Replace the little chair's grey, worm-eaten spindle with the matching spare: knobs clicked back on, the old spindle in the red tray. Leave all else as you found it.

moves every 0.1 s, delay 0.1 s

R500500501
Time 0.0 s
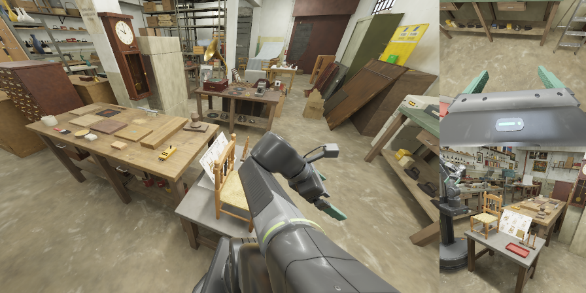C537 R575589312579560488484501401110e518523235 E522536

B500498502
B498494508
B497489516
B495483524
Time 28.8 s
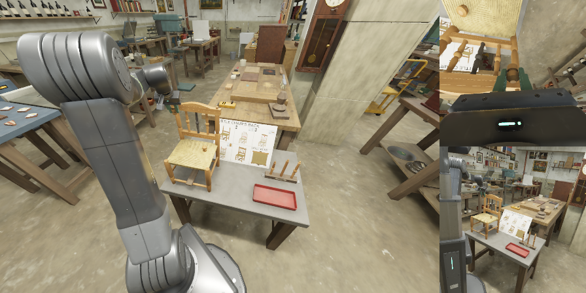C543 R440600426500590544400500499025e447518313 E457542

R508547484
R508548488
R508548491
R508546495
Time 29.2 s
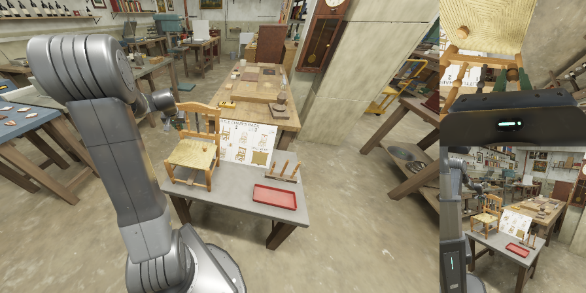C543 R444624420500590544400500499025e447520317 E457542

R508542498
R507535499
R506527500
R504518500
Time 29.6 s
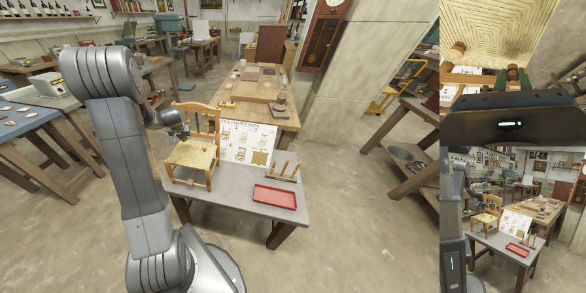C543 R447639419500590544400500499025e446523324 E457542

R502511500
R501505500
hold
hold
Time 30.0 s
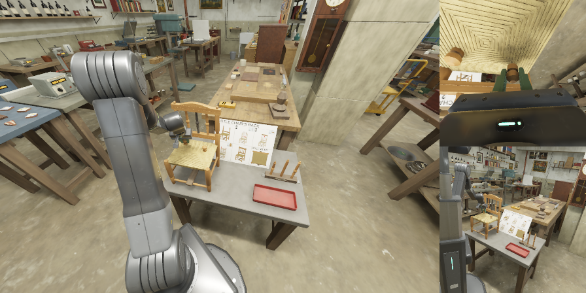C543 R448643420500590544400500499025e446526328 E457542

hold
R500507498
R500515498
R499518499
R500515499501501500523
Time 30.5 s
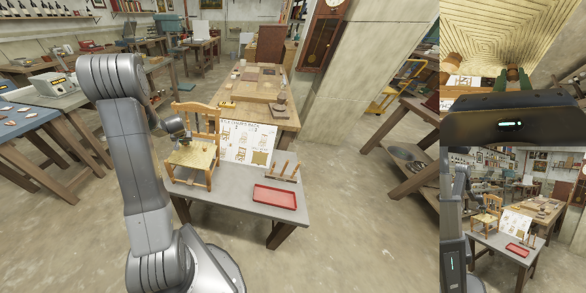C543 R448648420500590544400500499025e445527331 E457542

R500509499
R500502499500500500500
hold
hold
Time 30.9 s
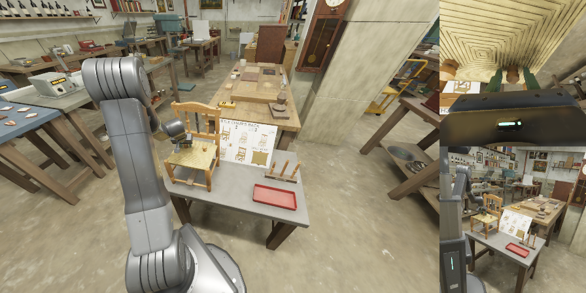C543 R448651420500590544400500500048e445529334 E457542

hold
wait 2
R500485492
R500471485500499500500
R500459484500494500500
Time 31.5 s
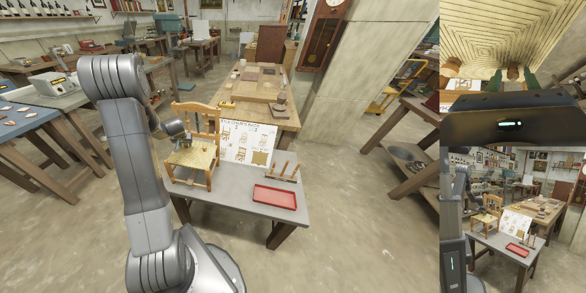C543 R448645417500590544400500499048e446525328 E457542

R499453487500489499497
R499451491499485499500
R500454493499483500500
R501456496499482500500
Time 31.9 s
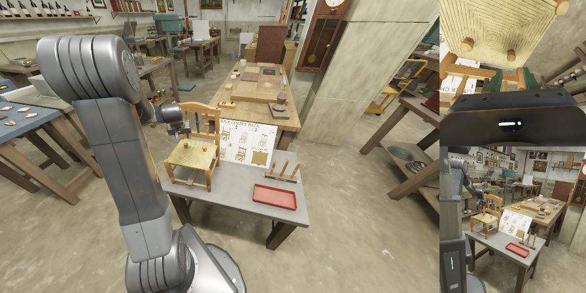C543 R447627413493590543402501482045e449519316 E457542

R501457497499482499500
R501458497499482499500
R502460497499482500500
R504461498499482500500
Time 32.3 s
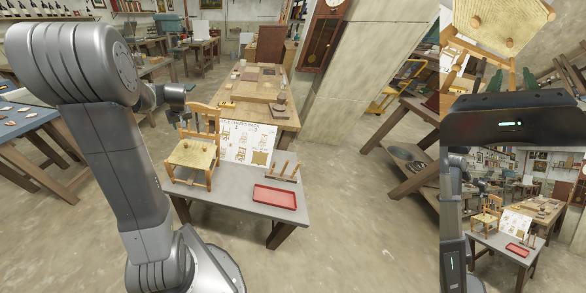C543 R448606412481590538412502452045e454515305 E457542

R504462499499482500500
R506464500499482499500
R508467501499482499500
R511472505499482500500
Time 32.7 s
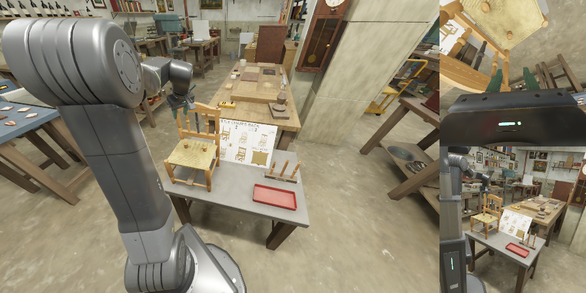C543 R451591412472591530429501430045e456514305 E457542

R515477509499482500500
R522486516499482500500
R527495522500482500500
R527500525500483499500
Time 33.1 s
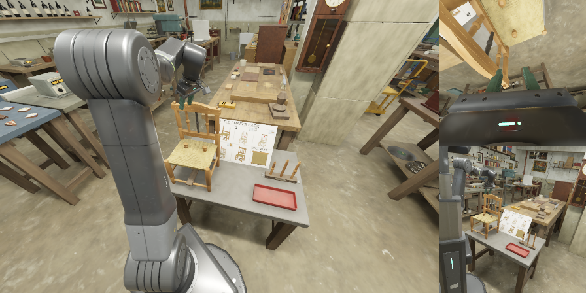C543 R459584418466591521448501414045e459517312 E457542

R524500525499484499500
R519499522499487500500
R514500518500490500500
R508499512500493500500
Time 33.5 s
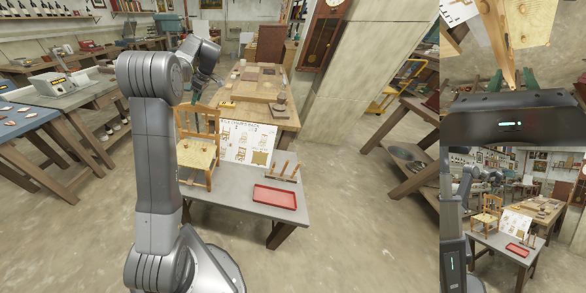C543 R469584429462592512470500404045e465528332 E457542

R504499507500496500500
R502499503
hold
hold
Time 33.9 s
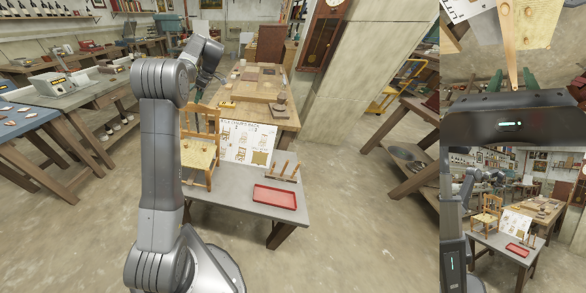C543 R471584431462592510474500403045e466530336 E457542

R496508500
R492517501
R490522501501499499500
R490522501
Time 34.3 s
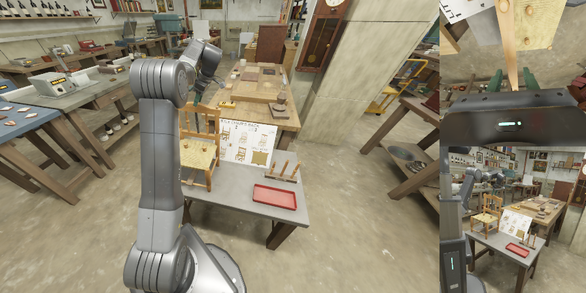C543 R468589432462592510474500403045e465530336 E457542

R491520501
R493517501
R496509500
hold
